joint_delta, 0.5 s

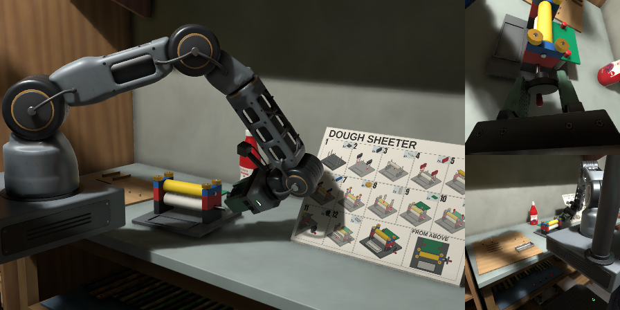R joints 41 64 81 41 91 -8, 443 -173 80, -3 91 -42, 83 26 49, 42. Torso joints 450. Base. Camera -605 -1067 483, 74 64 -22, 66 -75 0

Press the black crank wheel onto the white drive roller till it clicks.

R514554482544490492490 B500500500
